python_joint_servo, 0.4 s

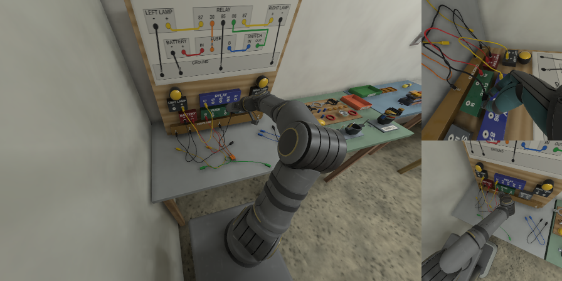R joints 60 20 40 98 48 38 -141, 574 -121 221, 65 -25 -72, 36 93 0, 4, tips 13 25 105, 14 45 106, 5 37 56. Torso joints 518. Base. Head -15 48. Camera 16 138 669, 65 -17 -74, -26 -97 0
arm.servo_j([1.042, 0.354, 0.704, 1.710, 0.842, 0.664, -2.467])
arm.gripper.move(0.004)
arm.move_thumb(0.013, 0.025, 0.105)
arm.move_index(0.014, 0.045, 0.106)
arm.move_middle(0.005, 0.037, 0.056)
torso.move(0.518)
base.move(0.000, 0.000, 0.000)
head.move(-0.260, 0.839)

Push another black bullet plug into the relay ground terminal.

arm.servo_j([0.860, 0.637, 0.657, 1.286, 0.602, 0.965, -2.437])
arm.gripper.move(0.000)
arm.move_thumb(0.015, 0.035, 0.102)
arm.move_index(0.015, 0.041, 0.104)
head.move(-0.259, 0.839)
